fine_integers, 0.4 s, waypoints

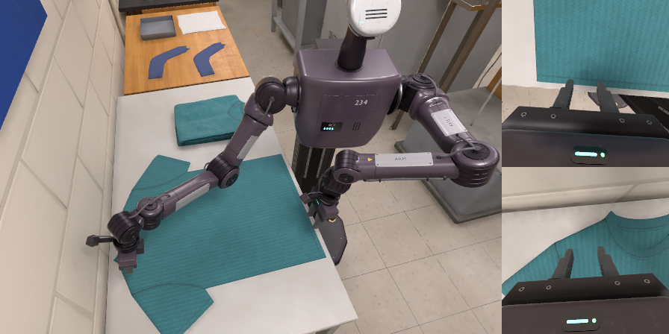R 466 -673 75, 6 -23 -97, -97 -25 0, 41. L 316 -78 74, 6 -20 -98, -97 -24 -1, 40. Base. Camera 849 -289 987, -65 0 -76, 1 100 -1
46556,-67259,7505,23592,-18311,2830,4061,31587,-7762,7382,23724,-18501,2552,3973,0,0,0

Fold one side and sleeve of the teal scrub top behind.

46951,-68859,1794,23911,-18547,2143,4061,31563,-7670,1698,23901,-18654,2065,3973,6,1,-3
